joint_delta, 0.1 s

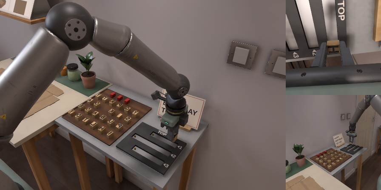R joints 16 42 -12 91 14 44 56, 577 -233 65, 7 0 -100, 100 -1 7, 25. Torso joints 496. Base. Camera 15 -483 645, 68 48 -56, 58 -81 2

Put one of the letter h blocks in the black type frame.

R506505501498501493494475 B500500500
